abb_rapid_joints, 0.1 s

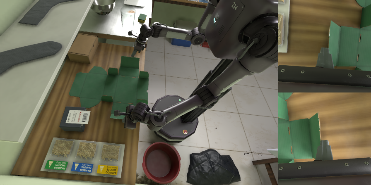R joints -2 0 3 97 -27 -74 30, 510 -187 77, 35 11 -93, -6 -99 -14, 0. L joints 12 5 28 81 -57 -72 27, 539 330 78, 34 -14 -93, -6 -99 13, 0. Torso joints 878. Base. Camera 527 607 824, -8 -53 -85, -100 -1 10
T_ROB_R: MoveAbsJ [-1.7,0.0,2.9,97.3,-27.0,-73.6,29.5], vmax, fine, tool0;
T_ROB_R: g_MoveTo 0.0;
T_ROB_L: MoveAbsJ [12.0,4.5,28.4,81.0,-57.0,-71.9,26.8], vmax, fine, tool0;
T_ROB_L: g_MoveTo 0.0;
Set_torso [877.8];
Set_base [0.0,0.0,0.0];

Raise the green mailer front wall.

T_ROB_R: MoveAbsJ [-1.9,2.6,1.5,95.8,-25.4,-71.6,29.6], vmax, fine, tool0;
T_ROB_R: g_MoveTo 0.4;
T_ROB_L: MoveAbsJ [11.3,7.0,26.1,79.0,-53.9,-69.1,25.5], vmax, fine, tool0;
Set_base [-0.1,-0.1,0.0];
